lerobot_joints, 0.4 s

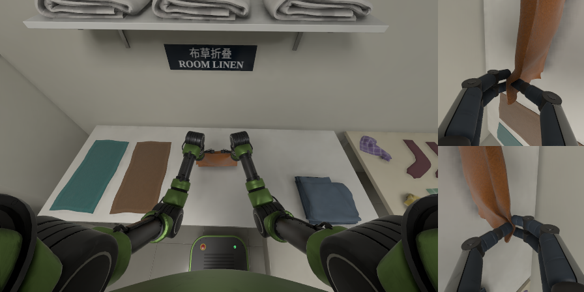R joints -16 15 88 1 -105 16, 620 -94 1014, 61 0 -79, 79 0 61, 0, tips 0 -6 141, 12 8 145, -12 8 145. L joints -14 14 89 1 -105 14, 620 110 1014, 61 0 -79, -79 0 -61, 0, tips 0 7 141, 12 -9 144, -12 -8 144. Torso joints 807. Base. Head 0 55. Camera 107 0 1802, 57 0 -82, 0 -100 0
{"right_j1.pos": -15.5, "right_j2.pos": 14.5, "right_j3.pos": 88.2, "right_j4.pos": 0.6, "right_j5.pos": -104.7, "right_j6.pos": 15.8, "right_grip.pos": 0, "right_thumb_x.pos": 0.0, "right_thumb_y.pos": -6.0, "right_thumb_z.pos": 141.3, "right_index_x.pos": 11.5, "right_index_y.pos": 8.4, "right_index_z.pos": 145.0, "right_middle_x.pos": -11.5, "right_middle_y.pos": 8.1, "right_middle_z.pos": 144.5, "left_j1.pos": -13.7, "left_j2.pos": 14.0, "left_j3.pos": 89.1, "left_j4.pos": 0.6, "left_j5.pos": -105.2, "left_j6.pos": 13.9, "left_grip.pos": 0, "left_thumb_x.pos": 0.0, "left_thumb_y.pos": 7.2, "left_thumb_z.pos": 141.1, "left_index_x.pos": 11.5, "left_index_y.pos": -8.7, "left_index_z.pos": 144.4, "left_middle_x.pos": -11.5, "left_middle_y.pos": -7.8, "left_middle_z.pos": 143.8, "t1.pos": 807.2, "forward.pos": 0.0, "left.pos": 0.0, "turn_left.pos": 0.0, "pan.pos": 0.0, "tilt.pos": 54.9}

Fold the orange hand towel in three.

{"right_j1.pos": -15.6, "right_j2.pos": 14.5, "right_j3.pos": 88.2, "right_j4.pos": 0.6, "right_j5.pos": -104.6, "right_j6.pos": 15.8, "right_grip.pos": 0, "right_thumb_x.pos": 0.0, "right_thumb_y.pos": 14.8, "right_thumb_z.pos": 128.8, "right_index_x.pos": 11.5, "right_index_y.pos": -10.7, "right_index_z.pos": 135.4, "right_middle_x.pos": -11.5, "right_middle_y.pos": -10.4, "right_middle_z.pos": 135.0, "left_j1.pos": -13.7, "left_j2.pos": 14.0, "left_j3.pos": 89.1, "left_j4.pos": 0.6, "left_j5.pos": -105.1, "left_j6.pos": 13.9, "left_grip.pos": 0, "left_thumb_x.pos": 0.0, "left_thumb_y.pos": -12.1, "left_thumb_z.pos": 129.8, "left_index_x.pos": 11.5, "left_index_y.pos": 9.0, "left_index_z.pos": 135.9, "left_middle_x.pos": -11.5, "left_middle_y.pos": 9.3, "left_middle_z.pos": 135.4, "t1.pos": 807.2, "forward.pos": 0.1, "left.pos": 0.0, "turn_left.pos": 0.0, "pan.pos": -0.1, "tilt.pos": 54.9}
